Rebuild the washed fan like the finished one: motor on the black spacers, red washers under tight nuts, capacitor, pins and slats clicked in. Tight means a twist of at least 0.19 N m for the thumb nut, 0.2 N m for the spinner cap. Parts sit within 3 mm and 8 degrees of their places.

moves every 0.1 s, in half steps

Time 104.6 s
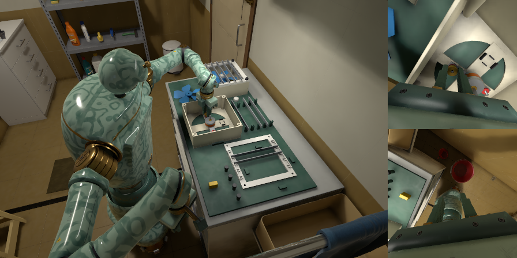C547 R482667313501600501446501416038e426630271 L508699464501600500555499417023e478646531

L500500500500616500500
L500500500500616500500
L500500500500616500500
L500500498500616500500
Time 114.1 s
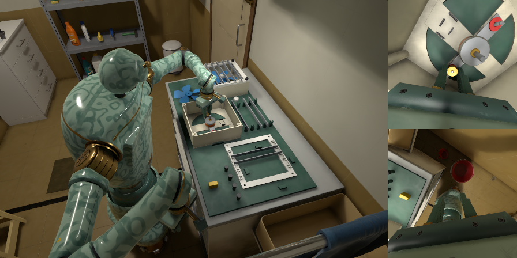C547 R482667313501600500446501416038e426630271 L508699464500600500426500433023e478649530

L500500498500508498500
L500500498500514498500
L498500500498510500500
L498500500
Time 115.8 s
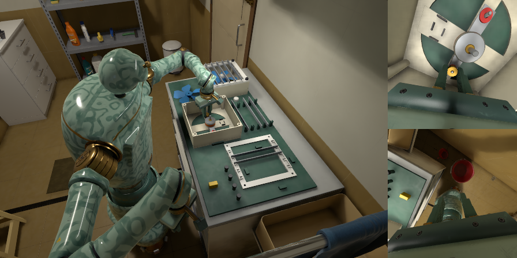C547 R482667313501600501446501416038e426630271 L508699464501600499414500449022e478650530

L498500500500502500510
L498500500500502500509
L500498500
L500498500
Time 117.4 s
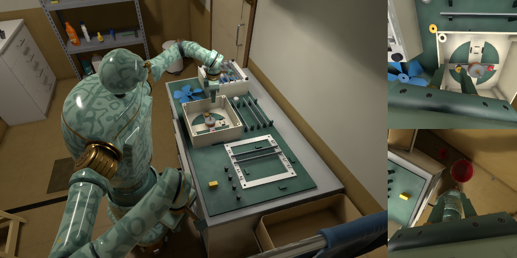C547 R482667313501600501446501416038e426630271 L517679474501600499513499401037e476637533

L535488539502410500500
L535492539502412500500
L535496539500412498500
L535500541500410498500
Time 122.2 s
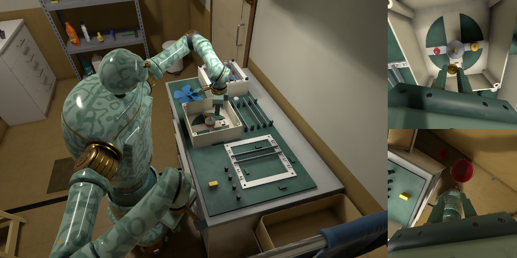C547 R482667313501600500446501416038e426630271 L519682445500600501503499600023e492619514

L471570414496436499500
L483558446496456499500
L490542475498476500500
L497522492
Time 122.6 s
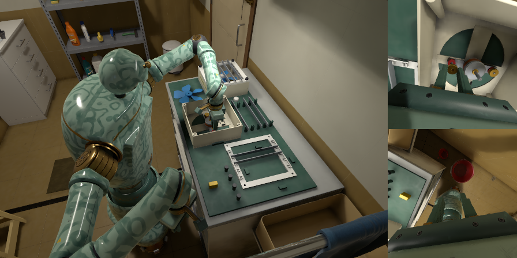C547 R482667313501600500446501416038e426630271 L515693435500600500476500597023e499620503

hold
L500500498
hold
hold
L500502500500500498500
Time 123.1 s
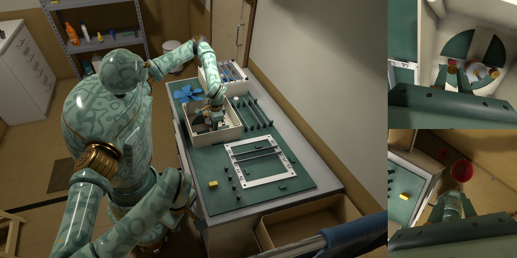C547 R482667313501600501446501416038e426630271 L516694435500600500476500597023e499621503

L500506498
L500508498
L498508500
L498508502
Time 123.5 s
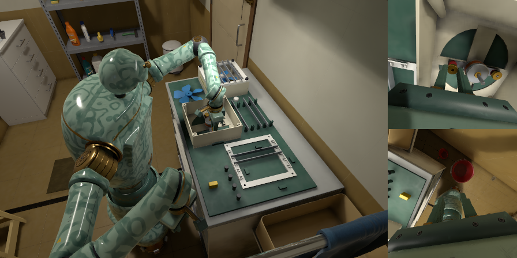C547 R482667313501600501446501416038e426630271 L516695435501600500476500597023e499622503

L498510500
L500508500
L500506500
L500504500
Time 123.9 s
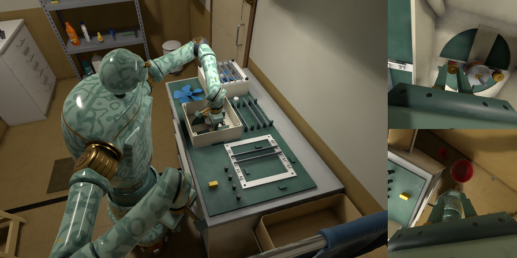C547 R482667313501600501446501416038e426630271 L516697435501600500476500597023e500623503

hold
hold
L498502498498536500500
L498502498498574500500
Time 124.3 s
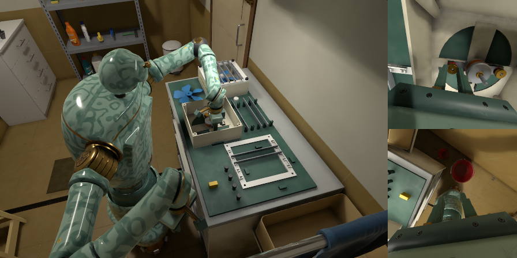C547 R482667313501600501446501416038e426630271 L516697435501600500492501600023e500624503

L498502498500600502500
L498502498500612502500
L498502498500618502500
L497502496498618500500
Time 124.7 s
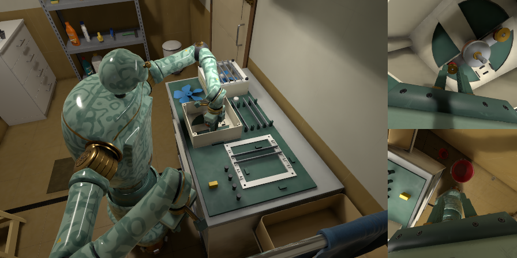C547 R482667313501600501446501416038e426630271 L516697435500600500558500582023e501629504

L497502496498618500500
L498502498500620502500
L498502498500620502500
L498500498500620502500
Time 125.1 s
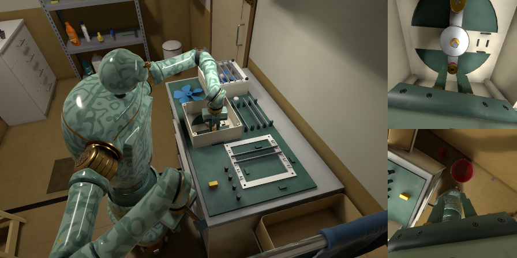C547 R482667313501600501446501416038e426630271 L515697435500600500600500500023e501636505

L498500498498618500500
L498500498498620500500
L498500498500620500500
L498500498500618500500
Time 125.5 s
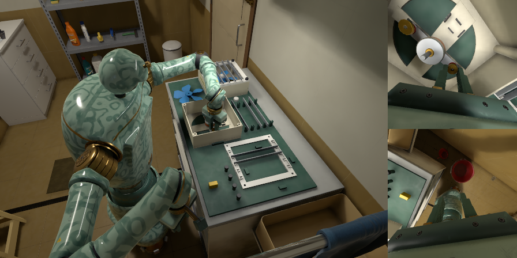C547 R482667313501600500446501416038e426630271 L515697435501600501565500424023e501642505

L498500498500618502500
L500500498498620502500
L500500498498620500500
L500500498498620500500
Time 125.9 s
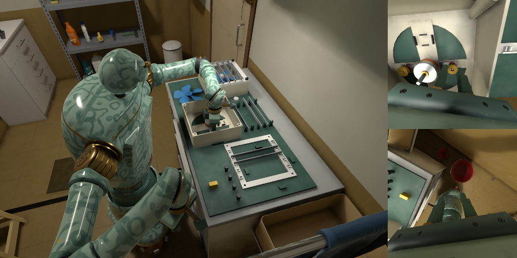C547 R482667313501600500446501416038e426630271 L515697435500600501486501401023e501648505

L500500498498618500500
L500500498498618500500
L500500498498620500500e497542492
L501500496500620500500
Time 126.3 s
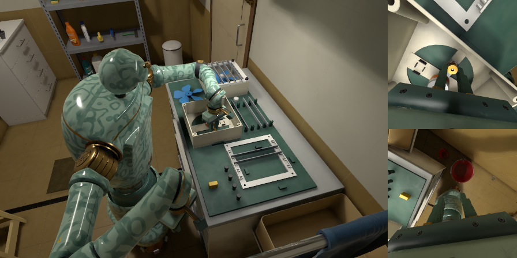C547 R482667313501600501446501416038e426630271 L515697436501600501416501446023e500655505

L501500496498620500500
L501500496498618500500
L501500496498606500500
L501500496498590500500
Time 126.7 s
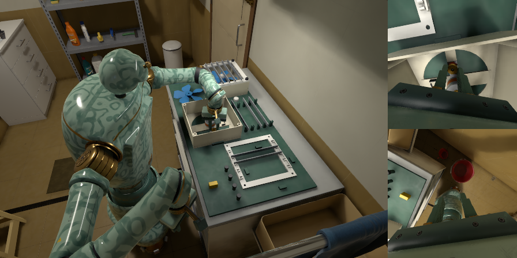C547 R482667313501600500446501416038e426630271 L515697436501600500402501522023e499662503

L499500496498556500500
hold
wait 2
L500498500500500500500
hold
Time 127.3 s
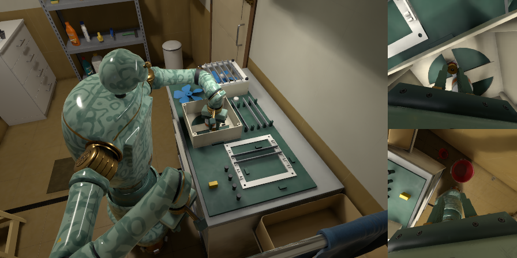C547 R482667313501600500446501416038e426630271 L515697436501600500407501538023e499664503

hold
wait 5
L500500500500500500510
L498500500500500500509
hold
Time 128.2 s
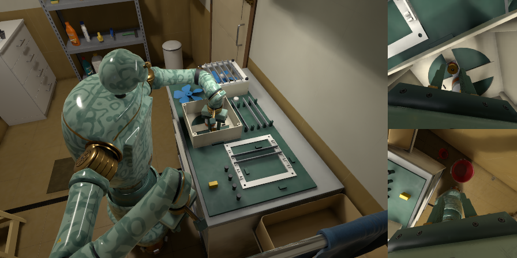C547 R482667313501600501446501416038e426630271 L515697436501600500407500538032e499664503

hold
L500498500500492500500
L500500498500462500500
L499500496500430500500
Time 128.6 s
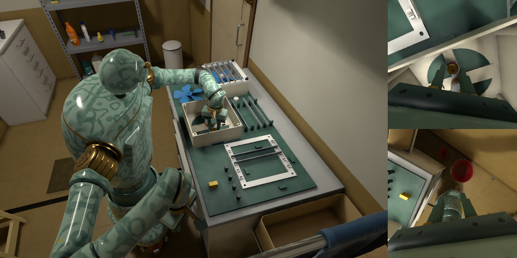C547 R482667313501600501446501416038e426630271 L515697435500600500404500527032e499663503

L500500498500406498500
L498500500498394498500
L498500500498388500500
L498500502500388500500e503474506
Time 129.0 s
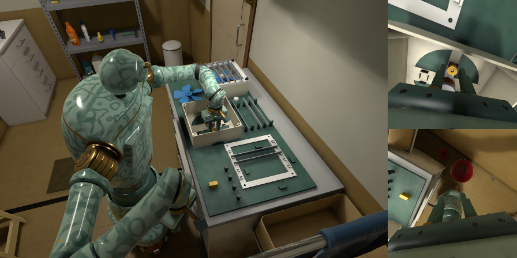C547 R482667313501600501446501416038e426630271 L515698435501600500411500455032e500656505

L500500500500388500500
L498500500500388500500
L500498502500386500500
L498500502500386500500
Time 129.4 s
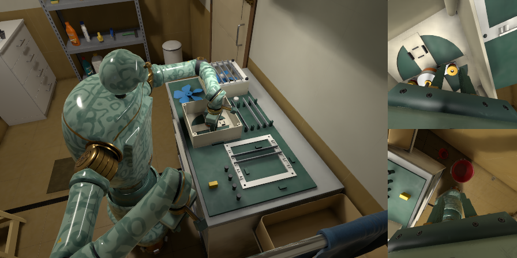C547 R482667313501600501446501416038e426630271 L515698435500600500471500404032e501650505

L498500500500388500500
L498500500500388500500
L500498500500388500500
L500500500500388500500
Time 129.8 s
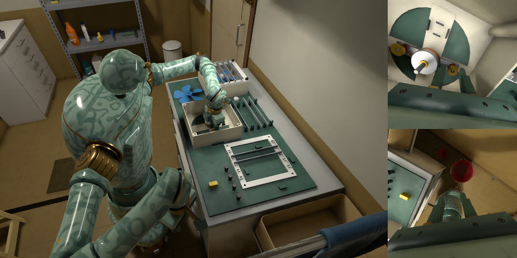C547 R482667313501600501446501416038e426630271 L515698435500600500551500414032e501643506

L498500500500388500500
L498500502500388500500
L498498502500388500500
L500500500502388500500
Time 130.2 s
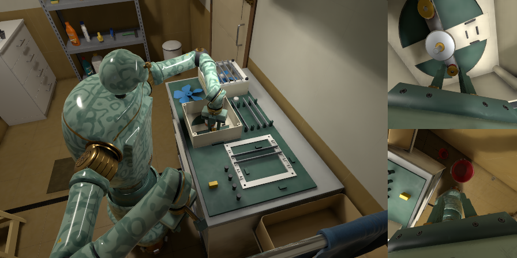C547 R482667313501600501446501416038e426630271 L515698435500600499597500478032e500638506

L500500500502388500500
L498500500500388500500e499482496
L498500500500388500500
L498500502500386500500
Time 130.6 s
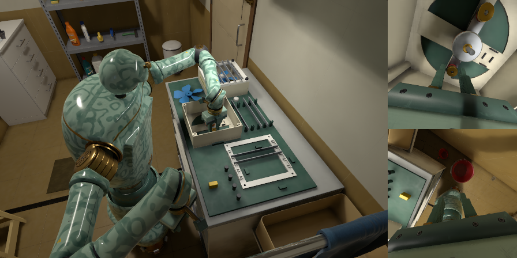C547 R482667313501600500446501416038e426630271 L515699435500600499583501556032e500633505

L500500500500388500500
L500498500500388500500
L498498500500386500500
L498500502500390500500
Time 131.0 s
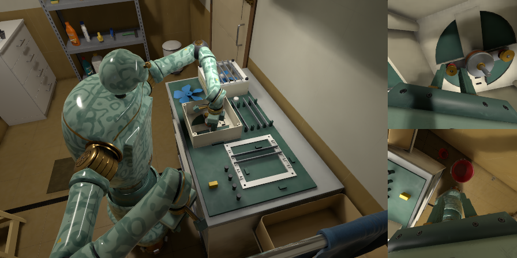C547 R482667313501600501446501416038e426630271 L515699435500600499526501597032e500627504

L498500502500400498500
L500500500500418500487
L498498500500452500500
hold
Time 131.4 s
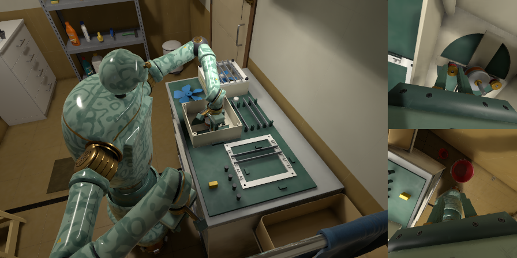C547 R482667313501600501446501416038e426630271 L515699435500600499459501591023e499622503

hold
L498498500500508500500
L498498500500538500500
L498498500500572500500
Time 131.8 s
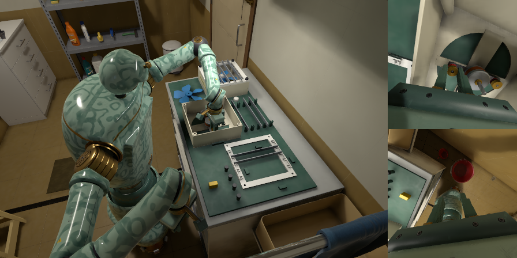C547 R482667313501600501446501416038e426630271 L515699435500600499468501595023e500623503

L498498500500598500500
L500500500500610500500
L500498500500614500500
L500498500500616500500
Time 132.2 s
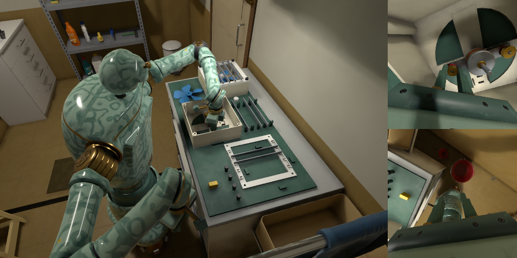C547 R482667313501600501446501416038e426630271 L515699435500600499542501591023e500629505

L498498500500616500500
L498498500500616500500
L498498500500616500500
L498498500500616500500
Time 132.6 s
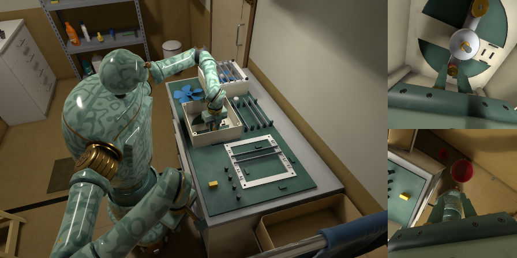C547 R482667313501600501446501416038e426630271 L515699435500600499596500528023e500635506

L498498500500614500500
L498498500500614500500
L500498500500616500500
L500498500500616500500
